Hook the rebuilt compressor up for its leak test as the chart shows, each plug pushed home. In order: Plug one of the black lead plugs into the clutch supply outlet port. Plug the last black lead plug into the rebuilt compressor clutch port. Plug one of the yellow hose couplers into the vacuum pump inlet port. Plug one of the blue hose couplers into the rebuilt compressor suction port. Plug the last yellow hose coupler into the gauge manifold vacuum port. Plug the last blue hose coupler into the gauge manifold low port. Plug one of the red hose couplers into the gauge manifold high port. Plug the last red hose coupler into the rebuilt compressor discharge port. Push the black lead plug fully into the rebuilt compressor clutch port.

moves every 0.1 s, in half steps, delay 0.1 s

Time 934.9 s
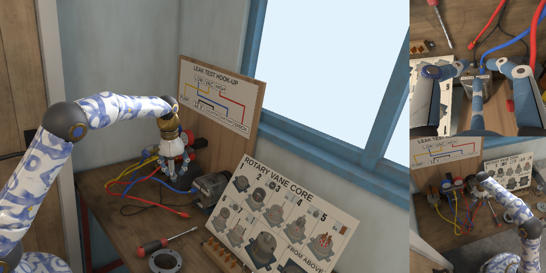C524 R489642469515599505497495600033t500475647i521513647m478512647e431572402

R501556478500520506500
R499542486500508502500
R498526492
hold
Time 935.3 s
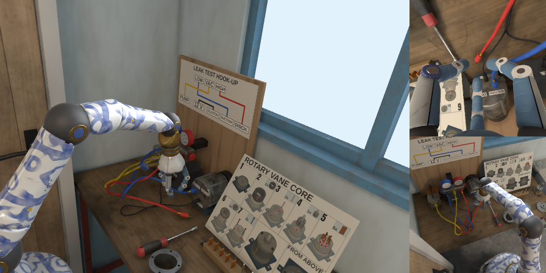C524 R489655464511599503516495599033t500475647i522513647m479512647e432573401

R500500500
hold
hold
R508510500504502500500
R516520499508504500500
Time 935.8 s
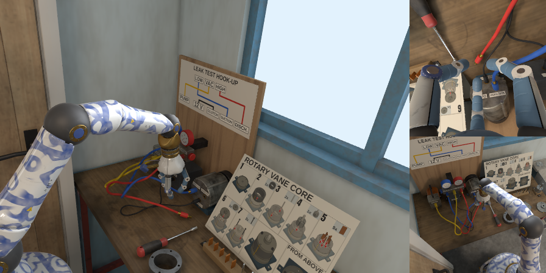C524 R489655464511599503516495599033t500475647i521513647m479512647e432573401

R526532498516508501500
R532542498524510501500
R534546498528512500500
R530546500528512498500
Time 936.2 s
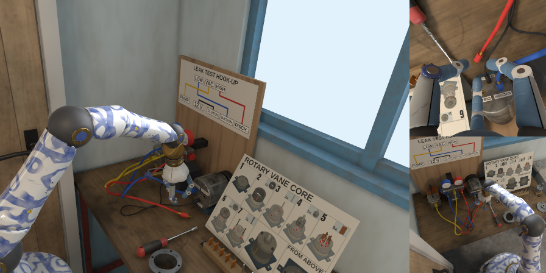C524 R494662464511598514521484597033t500476647i521513647m479512647e435574399

R522546503524512499500
R514544505520510499500
R507540510512506499500
R503536512506502500500
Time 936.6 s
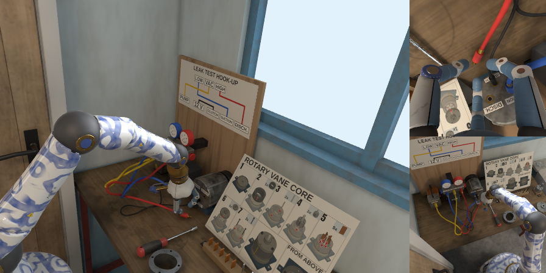C524 R499672465514595529529468590033t500476647i521513647m479512647e440575396

R501530514
R501526512
R501522512
R501518512i501499500
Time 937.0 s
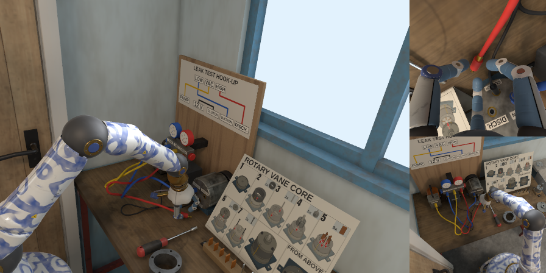C524 R500679468514594532529466589032t500476647i520513646m479512647e443578398

R499514510
R498510508
R500506504i503500501
hold
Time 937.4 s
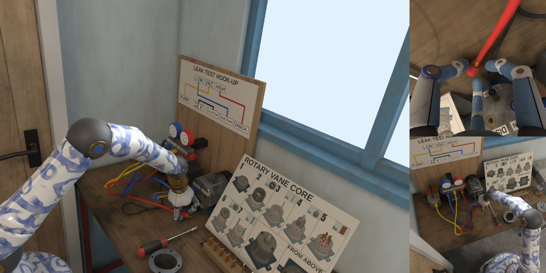C524 R500682470514594532529466589031t500476647i519512646m479512647e444580400

Ri504500502
hold
Rt500503500i501499501m503499500
R498502500500492498500t500505500i497498501m505498500
R496504500498486496500t500505500i496498501m505497500
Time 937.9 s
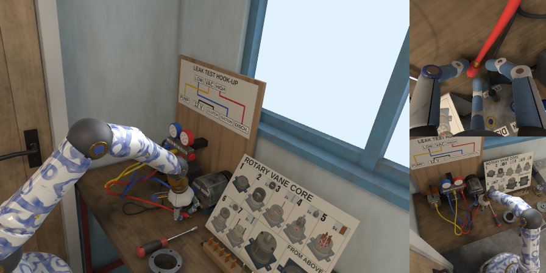C524 R500682470514594532529465589031t500476647i520511646m479512647e445580400

R496504500496484496500t500505500i497498501m505497500
R494504500498486496500t500505500i496497500m501499499
R496504500498490498500t500501500i500499500m502499499
R498504500498494500500t500505498i495496497m507495497
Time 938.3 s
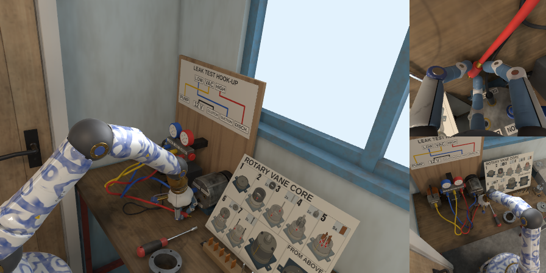C524 R499683470513594532519466592021t500482647i515510647m483510647e445580399

Rt500508496i491494495m511493495
Rt500509496i490493495m512492495
Rt500509496i490493495m512492494
R500502500500500500500t500509496i489492494m513492494
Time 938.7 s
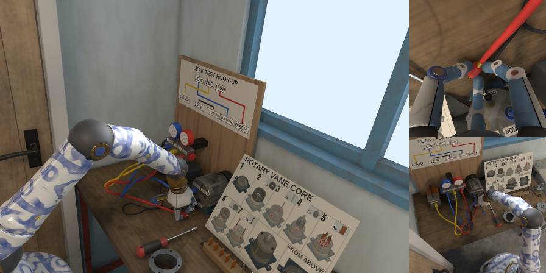C524 R499683470513594531516467593019t500483647i514509646m484510647e445580399

hold
hold
Rt500512494i486491492m516489491
R500504500t500513494i485490491m517489490
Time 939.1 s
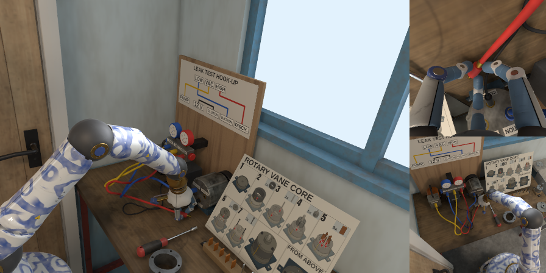C524 R499683470513594532516467593019t500483647i513509646m485510647e445580399

Rt500514493i484489490m518488489
Rt500514493i483489489m519488488
Rt500515493i482488489m520487488
Rt500516492i481487488m521487487
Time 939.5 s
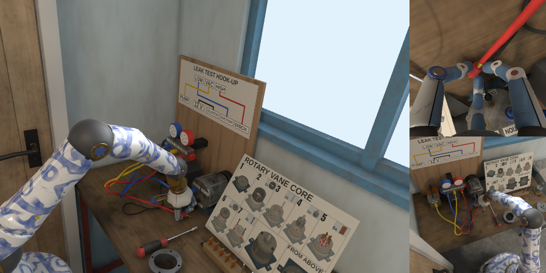C524 R499683470513594532516467593018t500483646i513509646m485510647e445580399

Ri480487487m522486486
Rt500517491i479486486m523485485
hold
Rt500519490i478485484m525484483
hold
R500500496498496500500t500513493i484489489m519488488
R498498492494492500500t500503498i496496497m506495496
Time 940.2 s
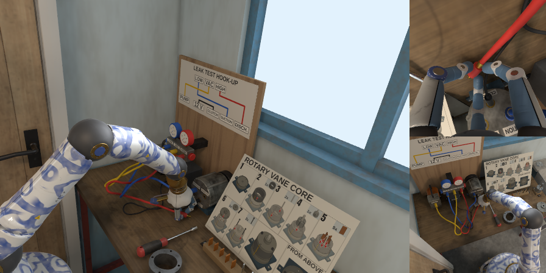C524 R499683470513594531516467593018t500484646i512509646m485510647e445580399

R497496488492492500500t500495500i506501500m498500499
R497496488492492500500t500495500i507502501m496502499
R495498490494492500500t500496501i507502502m496502500
R498500494496494500500t500498501
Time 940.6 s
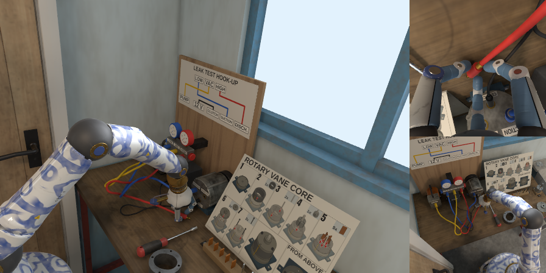C524 R498682467511596527509472595026t500478646i517510646m482510646e445580399

R500502496i501500500m499500500
R500502498t500501500
hold
hold
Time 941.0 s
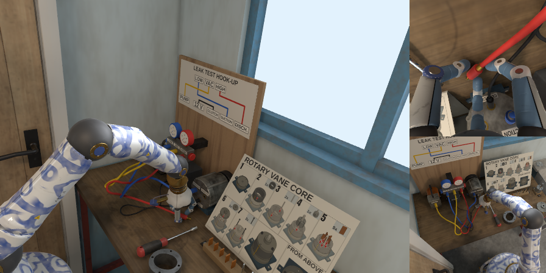C524 R498683467510596526508473596029t500478647i519511646m481511646e445580399

R500502500t500503500i498499501m502499501
Rt500506500i496498501m503498501
R500504500i496498500m499501500
R500504500t500506500i494497500
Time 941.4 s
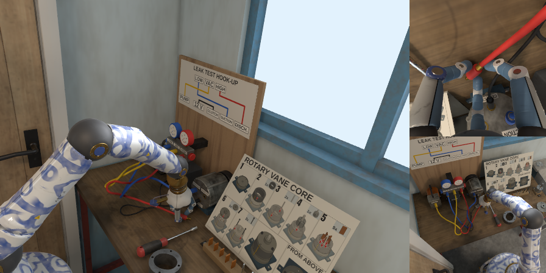C524 R498683467510596526508473596024t500482647i517510647m482511647e445580399

R500504500t500503499i495497498m505497499
Rt500506497i491494496m510493497
Rt500509495i487491492m514491494
Rt500510495m513491494
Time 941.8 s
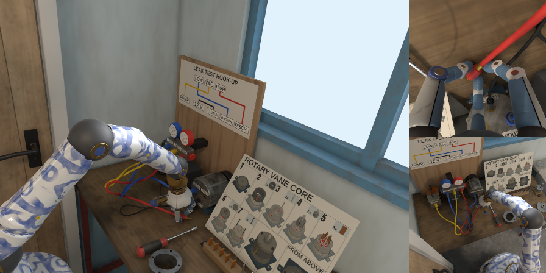C524 R498683467510596526508473596019t500483647i514509647m484511647e445580399

hold
Ri493493496
hold
hold
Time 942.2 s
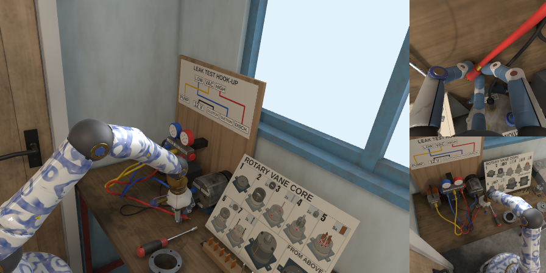C524 R498683467510596526508473596015t500483647i511509645m488511645e445580399

hold
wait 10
R500502500t500518491i483487488m517486489
Rt500528483i472481476m528480477
Rt500533478i467478468m532477469
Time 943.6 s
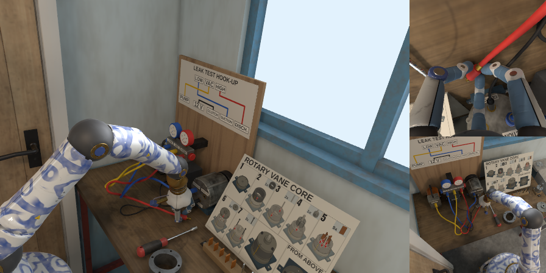C524 R498683467510596526508473596012t500483647i509509645m492510644e445580399

R500494498m527478472
R500486498500498500500i470479470
R502476496498492498500t500528482i475482477m520480480
R504470494496482496500t500525486i479484483m516483485
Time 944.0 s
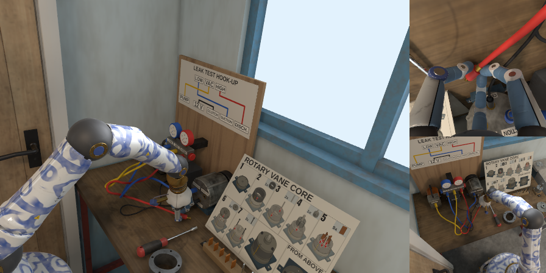C524 R498682466510596526506473596009t500484646i507508644m496510642e445580399

R504468492494468492500
R506468492491456490500
R505470490489450489500
R505474488491450488500
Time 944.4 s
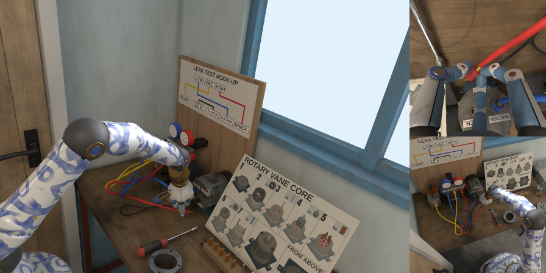C524 R498676465509597524484478596010t500483647i507508644m496510642e444578396

R507476488493448486500
R511476487493448484500
R518478491495448484500
R520482499497450486500
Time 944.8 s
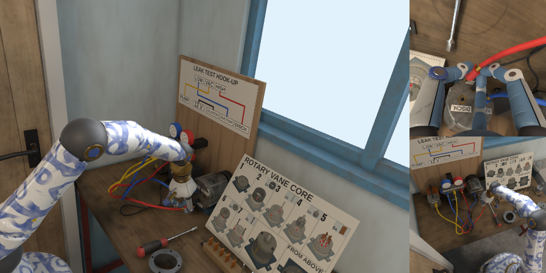C524 R500670462511597521443488581010t500483647i507508644m496510642e444577393

R524488507499458488500
R527492510499468490500
R523498515500482494500
R521500515t500528483i476481478m520481481
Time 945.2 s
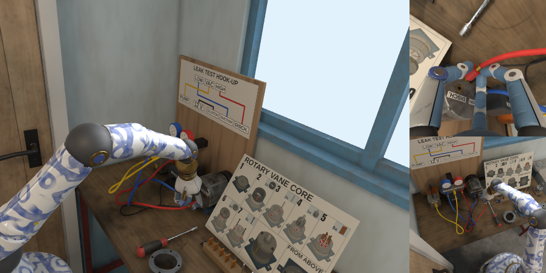C524 R506667463512597523422495562010t500483647i507509644m496510642e448579391

R513502509t500531480i473480474m523479477
Rt500533477i470478470m526478473
hold
Rt500533478
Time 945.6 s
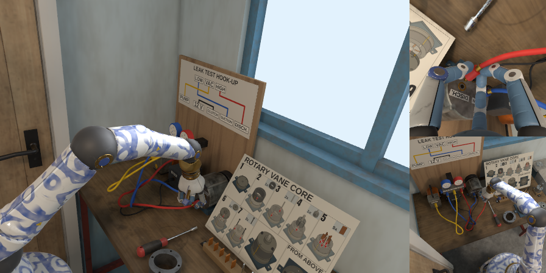C524 R508668465512596524421495561009t500484646i507509644m496510642e450581392

hold
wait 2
R500498502
R500496506500504500500
R500496508500506500500
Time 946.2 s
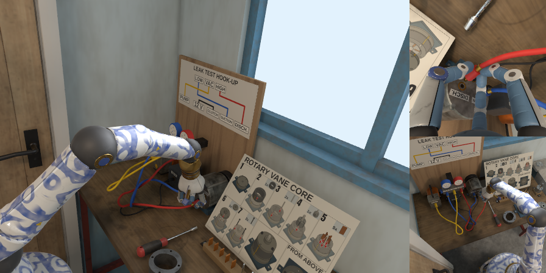C524 R508668465512596524421495562009t500484646i507509644m496510642e450581392

R501496510500508500500
R503496510500510500500
R501494512500508500500
R501494510500508500500
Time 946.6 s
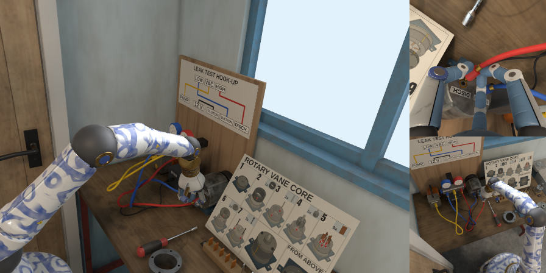C524 R508667467514596523426495567009t500484646i507509644m496510642e449581394

R503496510500506500500
R506498508
R508500508
R508500508500500500500
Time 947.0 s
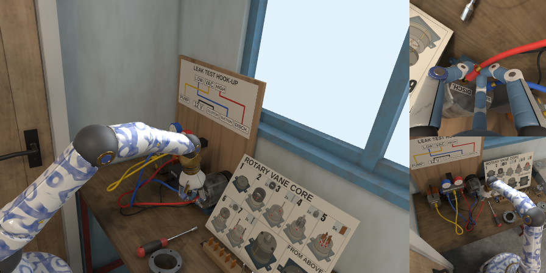C524 R509666469515596522428495570009t500484646i507509644m496510642e449582396

R508500508
R508500506
hold
hold
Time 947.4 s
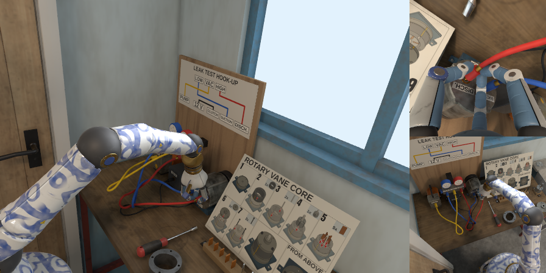C524 R511666470514596522429495570009t500484646i507509644m496510642e450584398

hold
R502500502504500494500
R502500502509500489500
R504498504511498487500
R504498504509498487500
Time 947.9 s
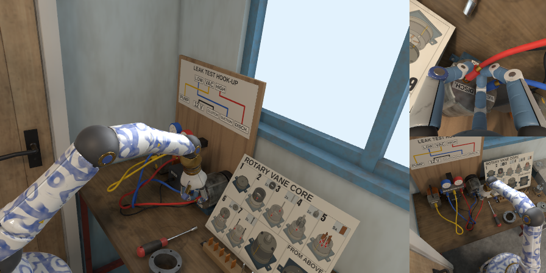C524 R511667471518595525429495570009t500484646i507509644m496510642e449582397

R510498507
R515496511500500500500
R519496515
R521498517500500500500
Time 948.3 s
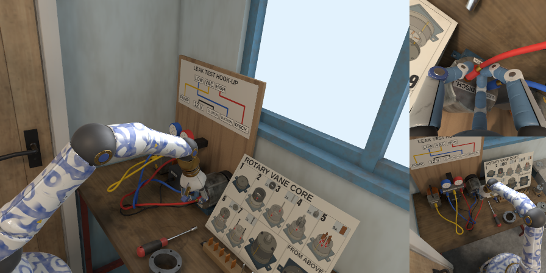C524 R512667471522594527428496569009t500484646i507509644m497510642e449582396

hold
hold
R506500506
R500500502
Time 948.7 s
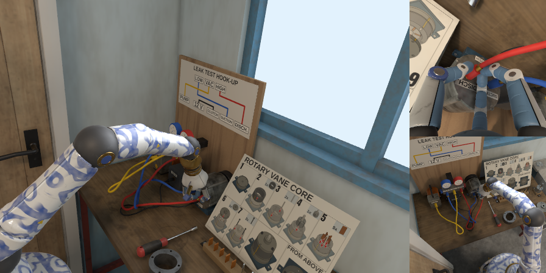C524 R513666472522594527428496569009t500484646i508509644m498510642e450583397

R498498500
R496498498
hold
R498498498
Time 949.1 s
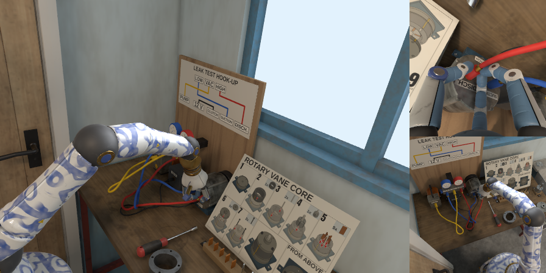C524 R513666472522594527428496570009t500484646i507508644m497510642e449582397

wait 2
Rt500530481i473481475m523482477
Rt500516491i487489489m510490491
R496498498t500499499i506500501m492501502
Rt500492500i514504503m485505504
Rt500492500i516505503m483505504
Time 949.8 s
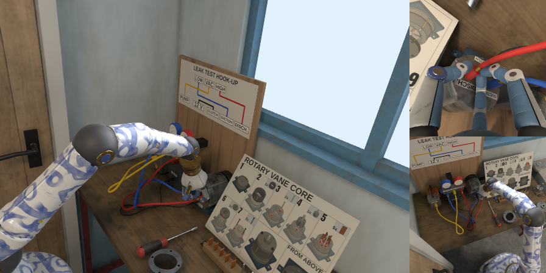C524 R512666472522594527428496569013t500481646i508510644m493511643e449582397

R500500498i515504503m484504504
Rt500498500i507501501m486502502
Ri502499500m486500502
R500494500t500501500m486500502
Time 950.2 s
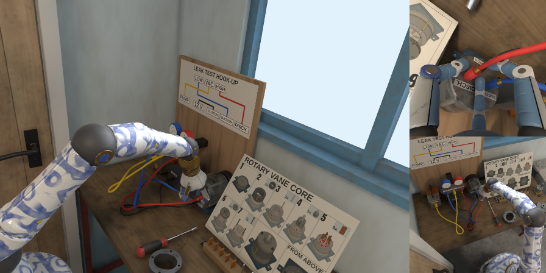C524 R512667471522594528428497569032t500475646i522513647m484515646e448581396

R494488496i500499500m485499502
R487474489m486499502
R479458481i500499500m488498502
R473438478502506502500i500498500
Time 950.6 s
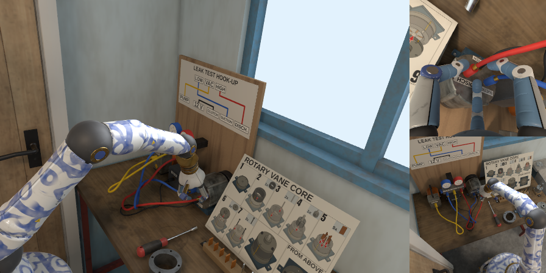C524 R510663470522594528428496569038t500476646i522513647m472513647e446579395

R471418476506510502500m505500499
R471402478508516500500i499500500m509500499
R469392480512522499500m509500499
R461392492514526499500
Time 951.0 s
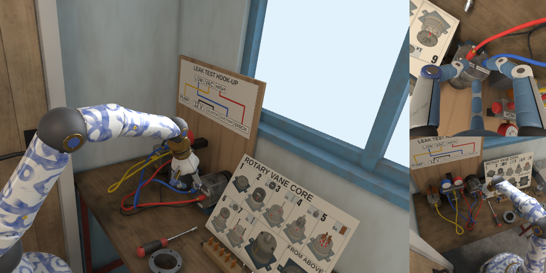C524 R503644465525592530435493575035t500476646i522512647m475512647e436571389

R448396509514528499500
R436412530514528497500
R425430548514528495500m501500500
R419446561514526495500
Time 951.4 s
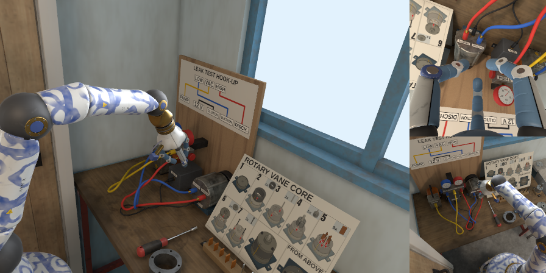C524 R494626467533588534449486585033t500476646i521512647m478512647e420564385

R420460567512522495500
R429470562508516498500
R441476552506510498500
R454482539504506500500
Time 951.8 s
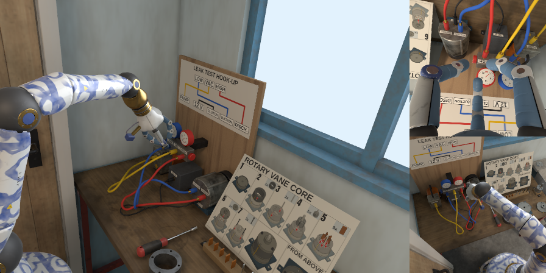C524 R477616481542584535464480591033t500476646i521512647m479512647e413562388

R468486528502502500500
R481492519
hold
hold
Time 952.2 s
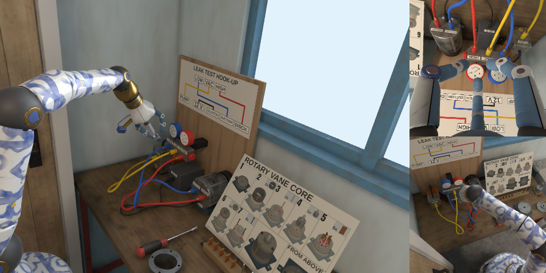C524 R470613488544583535466479592033t500476646i521512647m479512647e412563390

hold
R508500494498500502500t500494500i505503500m495503500
R515502485496502504500t500489500i510506500m490506500
R527506474492502508500t500484500i514508500m486508500
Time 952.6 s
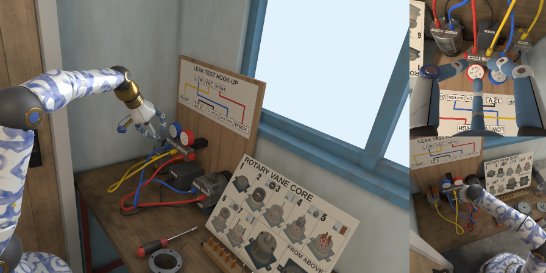C524 R471613487543584534466480592039t500472646i524514647m477514647e413563391

R536510466489502513500t500483500i515509500m485509500
R548514457483504521500t500483500i515509500m484509500e549514511
R555516451478506527500t500483500i516509500m484509500
R561526448474508532500t500486500i513507500m487507500
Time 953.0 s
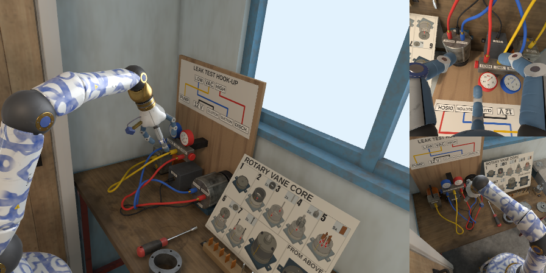C524 R479615478533591525471485594081t500451647i541524647m458524647e418564391

R557536451470508536500t500492500
R551550455470508538500
R544562463470508538500
R533574474472508534500
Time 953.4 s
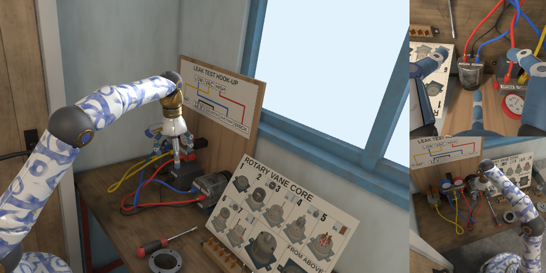C524 R489624467508600504479498598103t500440647i552530647m448529647e435574399

R523582485474508534500
R512582491480508529500
R506580498485504521500
R500570498491502511500
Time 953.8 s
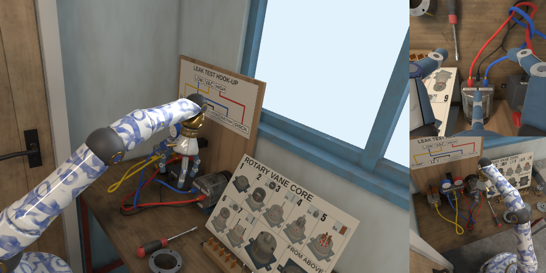C524 R493641464484598487483510598103t500440647i552530647m448530647e450590410

R500560500
R500548498
R500540500500500500500
R500528500
